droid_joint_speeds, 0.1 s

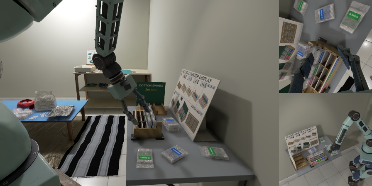R joints 11 39 41 123 -86 52 15, 502 59 131, 38 -35 -85, -89 11 -45, 72. Torso joints 405. Base. Camera 43 -283 400, 76 58 -28, 61 -79 3

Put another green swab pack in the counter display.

[1.05, -0.21, 0.07, 0.38, 0.62, -0.95, -0.06, 0.48, 0.000, 0.000, 0.000, 0.00]
